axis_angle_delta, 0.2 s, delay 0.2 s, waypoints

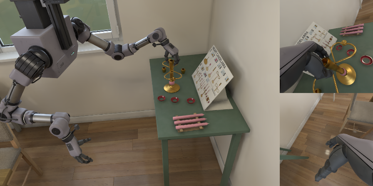R 242 -297 70, 36 55 -75, 26 -84 -49, 96, tips 15 -12 123, 26 105 124, 5 106 125, -16 106 122, -40 102 103. L 611 401 228, -1 1 -100, -92 39 1, 42, tips 15 -18 124, 23 -75 125, 5 -75 125, -11 -40 65, -27 -38 58. Base. Camera 785 -926 1033, -25 74 -62, 97 23 -10

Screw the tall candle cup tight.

right position: 0.1 0.0 0.0; rotation: -0.24 -0.95 -0.19 0.1; thumb: 0.0 0.0 0.0; index: 0.0 0.0 0.0; ring: 0.0 0.0 0.0
left position: 0.0 0.0 0.0; rotation: 0.01 -0.02 1.00 26.0; gripper: 4.1; thumb: 0.0 0.0 0.0; index: 0.0 0.1 0.0; middle: 0.0 0.0 0.0; ring: 0.0 0.0 0.2; little: 0.0 0.0 0.1
base: 0.0 0.0 0.0
